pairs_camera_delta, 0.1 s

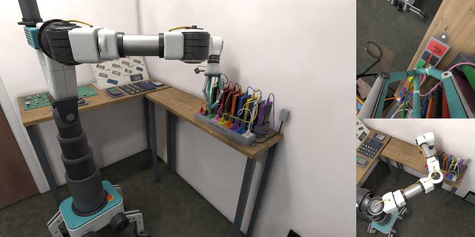R 160 -64 993, -5 99 10, 79 -2 61, 0, tips 0 -3 200, 7 2 200, -5 6 201. Base. Camera 1358, 0 -88 -47

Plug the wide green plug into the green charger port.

position x=+6 y=+6 z=+7 rotation rx=-0.3 ry=+1.9 rz=+0.7 grip=+35 thumb thumb_x=+0 thumb_y=+23 thumb_z=-11 index index_x=-28 index_y=-15 index_z=-14 middle middle_x=+28 middle_y=-19 middle_z=-16 | base forward=+0 left=+0 turn_left=+0.0
